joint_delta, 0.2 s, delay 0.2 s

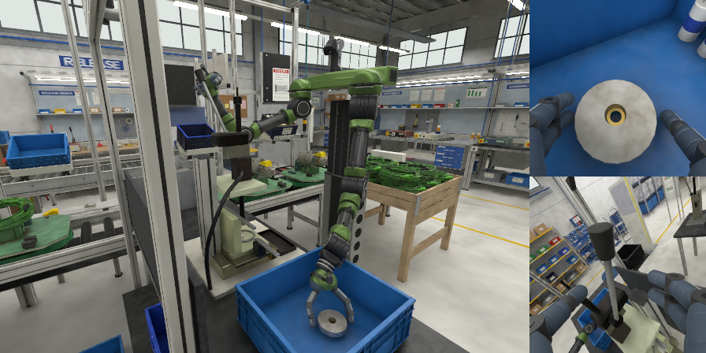R joints 17 62 90 105 -96 92, 688 -162 1660, 57 77 -29, 66 -64 -39, 70, tips 0 -44 145, 12 43 147, -12 43 147. L joints 28 16 60 32 -28 80, 618 538 917, 31 62 -72, 85 -52 -9, 99, tips 0 59 145, 12 -58 147, -12 -58 147. Torso joints 816. Camera 1142 943 1564, -55 -79 -27, -82 57 -1

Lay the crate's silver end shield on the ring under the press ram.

R500500500500500500501t500500500i500501500m500501500 L500500500500500500468t500485500i500513500m500514500
